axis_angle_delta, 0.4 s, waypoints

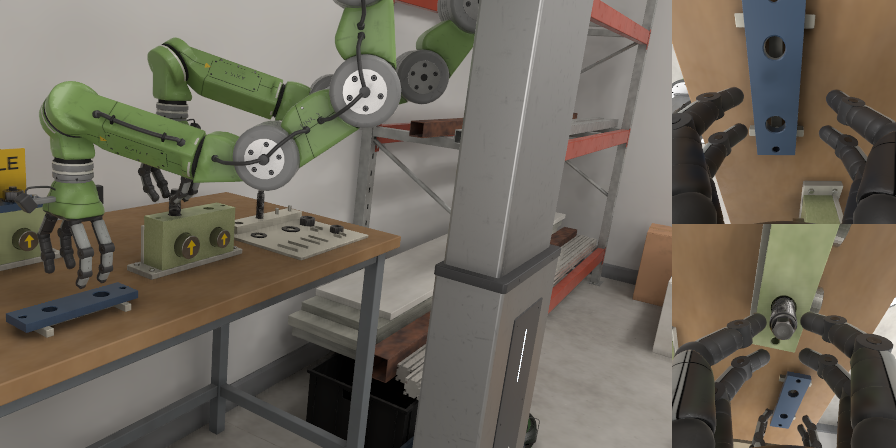R 505 165 148, 0 0 -100, -96 -28 0, 28, tips 19 -22 147, 18 22 146, -18 21 147, -18 -22 147. L 436 415 68, 0 0 -100, 100 0 0, 70, tips 18 44 147, 18 -42 147, -18 -42 147, -18 43 147. Base. Camera -428 957 426, 54 -80 -25, -81 -58 9

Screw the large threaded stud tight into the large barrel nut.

right position: -1.2 -1.1 0.0; rotation: 0.00 0.00 1.00 52.8; gripper: 2.8; thumb: 0.0 0.0 0.0; index: 0.0 0.0 0.0; middle: 0.0 0.0 0.0; ring: 0.0 0.0 0.0
left position: 0.0 0.0 0.0; gripper: 7.0; thumb: 0.0 0.0 0.0; index: 0.0 0.0 0.0; middle: 0.0 0.0 0.0; ring: 0.0 0.0 0.0
base: 0.0 0.0 0.0
